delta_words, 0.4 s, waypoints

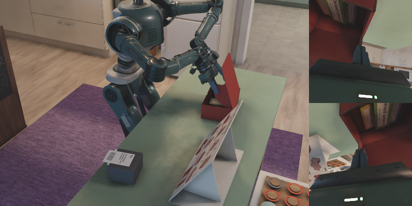R 311 866 1493, 50 84 -23, 47 -4 88, 2. L 369 866 1694, 67 69 -27, 36 1 93, 2. Base. Camera 1812, 0 53 85, 100 0 0

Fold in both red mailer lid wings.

R left 17 down 24 away 7 tipnear 6 tipright 13 close 2 L left 17 down 29 away 7 tipnear 6 tipright 12 close 2 B500500500
